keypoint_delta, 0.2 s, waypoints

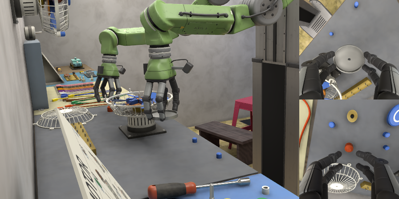R -198 300 1390, -14 98 -16, 75 0 -66, 35, tips 18 -26 147, 18 25 147, -18 26 147, -18 -26 147. L 20 245 929, -1 100 0, -44 0 -90, 71, tips 19 43 147, 18 -43 146, -18 -42 147, -18 43 146. Base. Camera 355, -1 22 98, 100 7 0

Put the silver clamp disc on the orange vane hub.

R500500500496500503503500497t500500500i500500500m500500500r500500500 L496463506508500514497499487t500492500i500513499m500513499r500487499 B500500500
